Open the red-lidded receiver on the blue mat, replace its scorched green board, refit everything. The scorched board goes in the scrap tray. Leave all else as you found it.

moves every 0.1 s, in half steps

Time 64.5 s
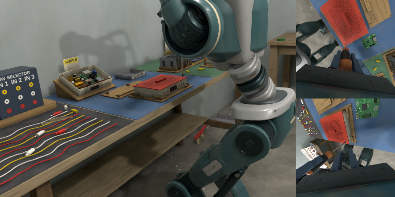C518 R541562589472573438546567558021e632522625 L532548570499600500487500599029e502464509

L503506498498432501500
L502506499498476501500
hold
hold
L500496500500518500500
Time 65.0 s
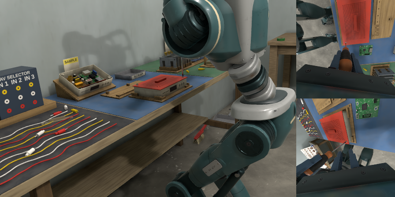C518 R541561589471573438546567558021e632522625 L532548570499600499448500585029e506461508

L500488500500544500500
L498488501502576499500
L498494501501602497500
L499498503502614499500
L501500504502618499500
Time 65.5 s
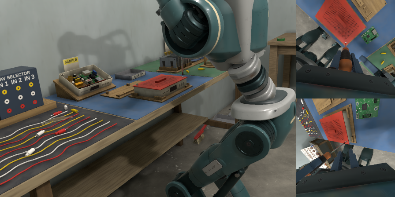C518 R541561589471573438546567558021e632522624 L532547570499600500522500598029e496467510

L501500502502618499500
L501500502502616499500e469534511
L502500503502616499500
L502498503502618499500
L501498502502618499500
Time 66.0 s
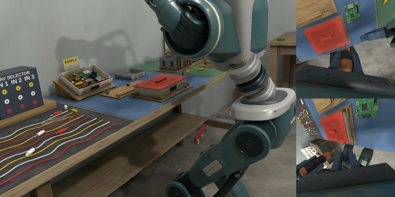C518 R541561589471573438546567558021e632523624 L532547571500600501597500523029e486477513

L503500501502618499500
L504500499502618499500e482532512
L503500498502616499500
L503500498502616499500
L502500499500618500500
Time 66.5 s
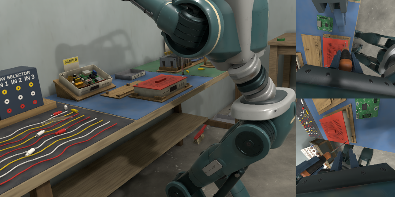C518 R541561589471573438546567558021e632522624 L533547571501600501563500423029e481487516

L501500497500618500500
L501500497502618499500
L501500497502618499500e493526507
L501500497502618499500
L501500497502618499500
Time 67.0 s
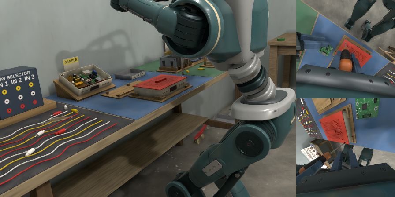C518 R541562589472573438546567558021e632523624 L533547570501600500468501405029e478496519

L499502498500612500500
L499510498500588500500
L499516498500550500500
L500512500500480500500
L503504501498416501500
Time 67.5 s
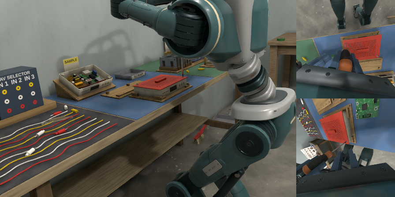C518 R541561589471573438546567558021e632523625 L533549570501600500417501445029e477501520

L502504503498388501500e504472492
L501504502498382501500
L501504502498382501500
L501504502498382501500
L499504503500382500500
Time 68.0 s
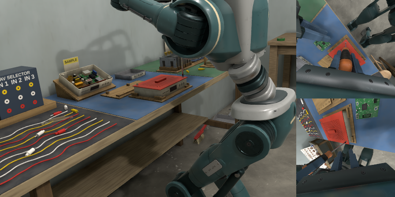C518 R541562589471573438546567558021e632523625 L533549571501600500509500400029e479494518

L499504503500382500500e509466489
L499504503500382500500
L498504501498382501500
L498504501500382500500
L498504501500382500500e518462488
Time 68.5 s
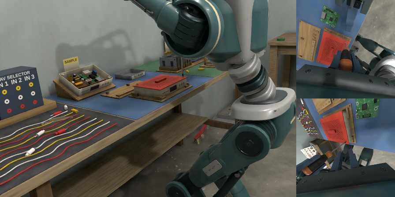C518 R541562589471573438546567558021e632523625 L532548571500600501593500462029e482485516

L498504501498382501500
L500504500498382501500
L499504498500382500500
L499504498500382500500
L499504498498380501500e537460487
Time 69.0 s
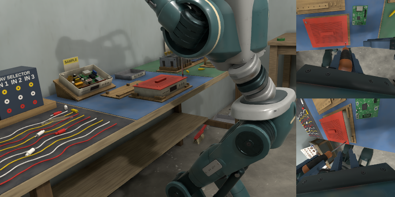C518 R541561589472573438546567558021e632522625 L532548571499600501576500565029e488475513

L501504497498380501500
L501506497498382501500
L501506497498382501500
L502506496498382501500
L503506498498390501500
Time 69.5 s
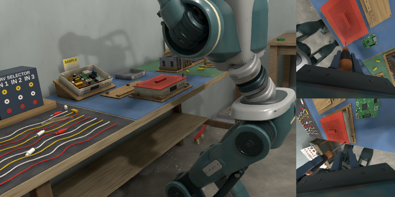C518 R541562589472573438546567558021e632523625 L532548570499600500476500597029e500465509

L502506499498430501500
hold
L500506500500494500500
hold
hold
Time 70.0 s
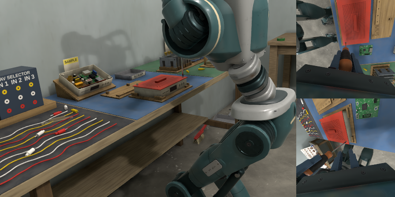C518 R541561589471573438546567558021e632523625 L532548570499600499448500586029e504463509

L500496500500518500500
L500488500500542500500
L498488501501574497500
L497494502501602497500
L498498504502614499500
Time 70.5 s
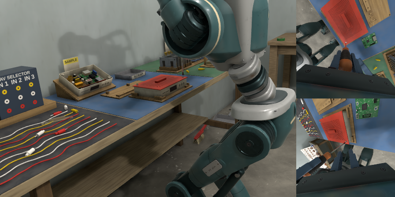C518 R541561589471573438546567558021e632523624 L532547570500600499500501600029e497467510

L501500504502616499500
L502500503502618499500
L501500502502618499500e469532511
L501500502502616499500
L503500501502616499500
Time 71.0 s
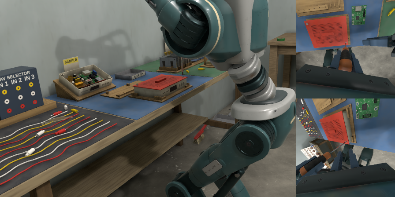C518 R541561589471573438546567558021e632522624 L532547571499600501590500544029e487476513

L503500501502618499500
L503500501502618499500
L503500501502618499500
L503500501501618497500e485532510
L502500499501618497500
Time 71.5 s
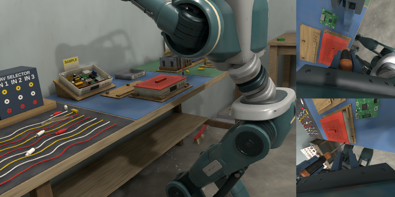C518 R541562589471573438546567558021e632523624 L533547571501600501579500438029e481487516

L502500499502618499500
L503500498502618499500
L502498496502616499500
L501498497502616499500
L499500498502618499500
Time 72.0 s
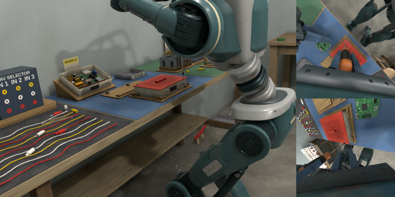C518 R541561589471573438546567558021e632523624 L533546570502600500479501402029e478496519

L501502497500618500500e498522508
L501502497500614500500
L499508498503588501500
L499516498502548499500
L500512500500480500500
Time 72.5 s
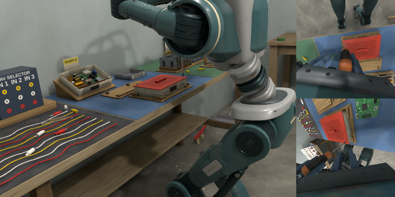C518 R541562589472573438546567558021e632523625 L533548570501600499412500453029e477502520

L504506502498418501500
L502504503498388501500
L501504502500382500500
L501504502500382500500e503472491
L499504503498382501500
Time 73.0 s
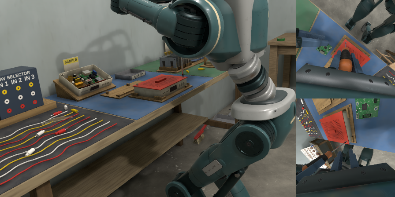C518 R541561589472573438546567558021e632522625 L533548570501600500487500401029e478496519

L499504503498382501500
L499504503500382500500
L499504503500382500500e512466489
L498504501500382500500
L498504501498382501500
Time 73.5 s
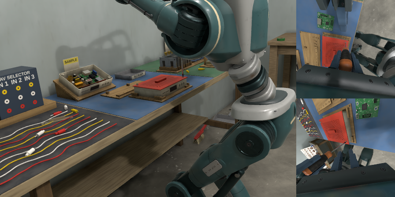C518 R541562589472573438546567558021e632523624 L533548571500600501582500443029e481488516

L498504501498382501500
L498504501498382501500
L499504498500382500500
L499504498501382502500e526458488
L499504498498382501500
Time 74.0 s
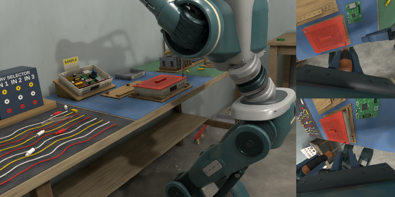C518 R541561589471573438546567558021e632523625 L532548571499600501588500547029e486478514

L499506498498382501500
L501506497498382501500
L501506497498382501500
L501506497498382501500e545462489
L502506496498382501500
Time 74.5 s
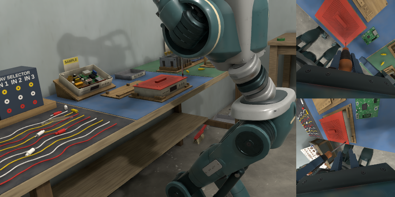C518 R541562589472573438546567558021e632523625 L532548570499600499498501600029e495468511

L503506498498390501500
L502506499498430501500
hold
hold
L502506499500498500500
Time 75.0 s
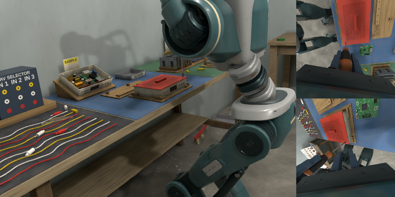C518 R541561589472573438546567558021e632523625 L532548570499600499448501586029e502464509

hold
L500504500500502500500
L500496500500518500500
L498488501499540498500
L498488501501574497500
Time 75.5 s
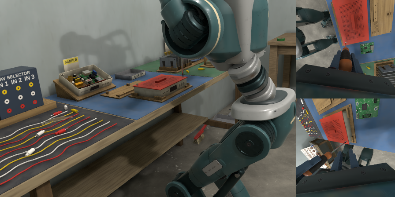C518 R541562589471573438546567558021e632523625 L532547570499600499462501593029e500465509

L498494501502602499500
L499498503502614499500
L501500504502618499500
L501500504502618499500
L501500502502616499500
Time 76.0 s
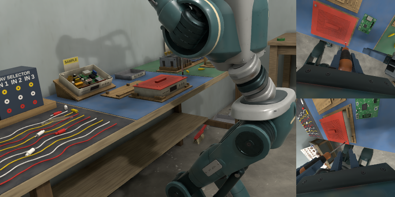C518 R541561589471573438546567558021e632523624 L532546571499600500562501578029e489474512

L501500502502616499500
L503500501502618499500
L503500501502618499500
L503500501502618499500e482532509
L503500501502618499500
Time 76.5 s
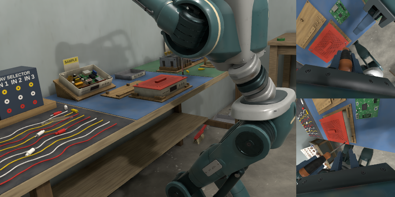C518 R541562589471573438546567558021e632523624 L532546571500600501598500478029e482485515

L502500499502618499500
L502500499500616500500
L502500499500616500500
L503500498502618499500
L502500496502618499500e493526507
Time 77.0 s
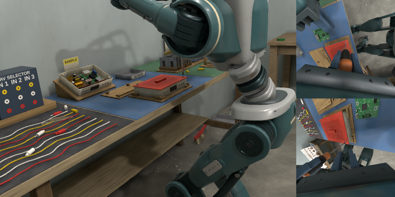C518 R541562589471573438546567558021e632523624 L533546571501600501523501403029e478494518

L501500497500618500500
L501500497500618500500
L499500498502618499500
L499502498502612499500
L501508497500588500500
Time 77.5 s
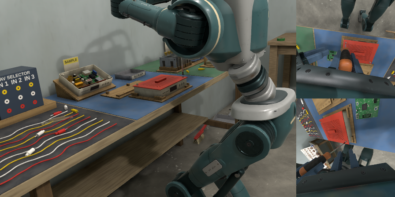C518 R541561589471573438546567558021e632523625 L533547570501600500424501436029e477502520

L499516498500550500500
L500512500500480500500
L501504502500416500500
L502504503498388501500e503474493
L502504503498384501500
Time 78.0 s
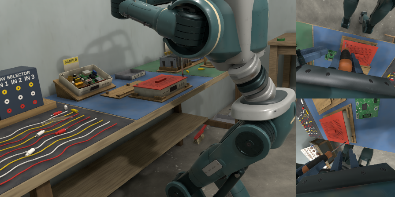C518 R541561589471573438546567558021e632523625 L533548570501600500446500416029e477501520

L501504502498382501500
L499504503500382500500
L499504503500382500500
L499504503500382500500e508468490
L499504503500382500500
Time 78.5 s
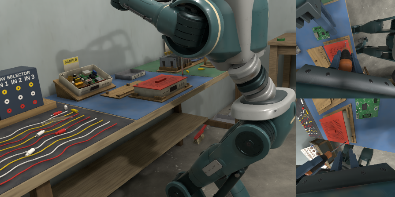C518 R541562589472573438546567558021e632523625 L533548571500600501550500413029e479493518

L498504501500382500500
L498504501500380500500
L498504501500380500500e515464490
L498504501500382500500
L497504499500382500500
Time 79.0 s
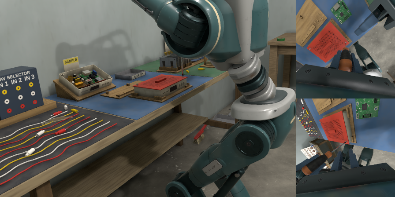C518 R541561589471573438546567558021e632522625 L532548571499600501600501505029e483484515

L497504499500382500500
L499504498498382501500e528462488
L499506498498382501500
L501506497498382501500
L501506497498382501500
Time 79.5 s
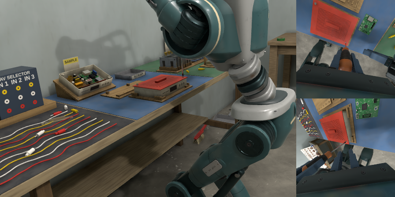C518 R541561589472573438546567558021e632523625 L532548570499600500541500591029e489474512

L501506497498382501500
L501506497498382501500
L503506498498388501500
L502506499498430501500
L502506499500474500500
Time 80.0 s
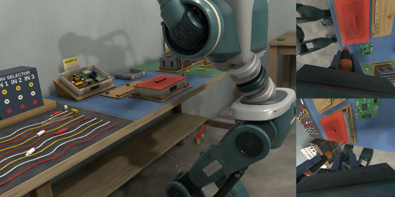C518 R541561589471573438546567558021e632523625 L532548570499600499452500588029e499466510

hold
hold
L500496500500518500500
L498488501499542498500
L498488501501574497500
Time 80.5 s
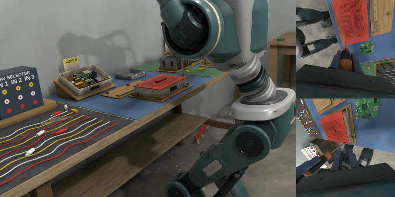C518 R541562589471573438546567558021e632523625 L532547570499600499463501593029e497467510

L499494503502602499500
L499498503502614499500
L499500503502616499500
L499500503502616499500e472532512
L501500504502618499500
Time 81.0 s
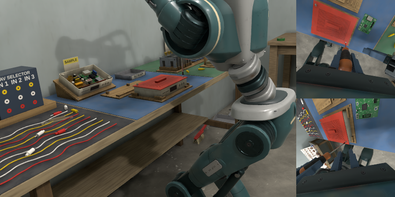C518 R541561589471573438546567558021e632523624 L532546571499600500562500579029e487476513

L502500503502618499500
L501500502502618499500
L503500501502618499500
L503500501502616499500
L503500501502616499500
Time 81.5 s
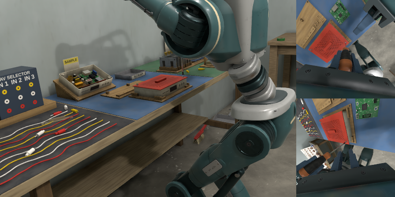C518 R541562589471573438546567558021e632523624 L532546571500600501598500479029e481487516

L502500499502618499500e489528509
L502500499502618499500
L503500498502618499500
L502500499500618500500
L501500497500618500500
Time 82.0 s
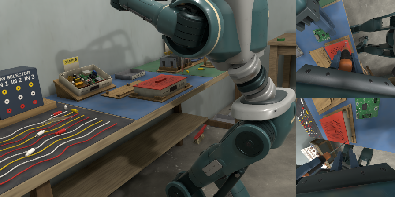C518 R541562589471573438546567558021e632523624 L533546571501600501523500403029e478495519

L501500497502618499500
L501500497502618499500
L501500497502618499500
L501500497500612500500
L499510498500586500500
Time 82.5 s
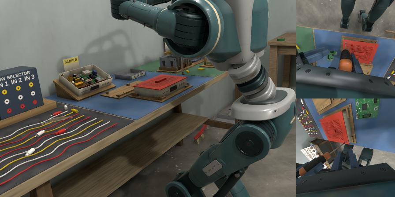C518 R541562589471573438546567558021e632523624 L533546570501600500423500436029e477503521

L500516500500550500500
L500512500500480500500e498496497
L501504502500416500500e500480493
L501504502498390501500
L501504502498384501500
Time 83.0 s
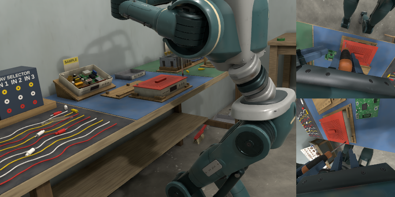C518 R541562589472573438546567558021e632523624 L533548570501600500446500416029e477502520

L501504502498382501500
L501504502500382500500
L499504503500382500500
L499504503498382501500
L499504503498380501500e508466490
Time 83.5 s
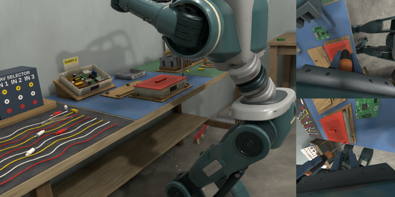C518 R541561589471573438546567558021e632523625 L533548571501600501540500408029e479495519

L498504501500380500500
L498504501500382500500
L498504501500382500500
L498504501500382500500
L497504499500382500500e517464489
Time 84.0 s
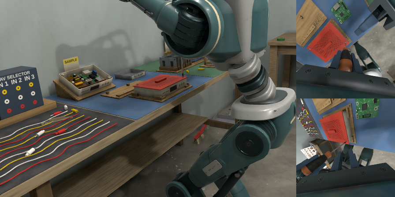C518 R541562589471573438546567558021e632522625 L532548571499600501600500505029e482486516

L499506498500382500500
L499506498498382501500
L499506498498382501500
L501506497498382501500
L501506497498382501500
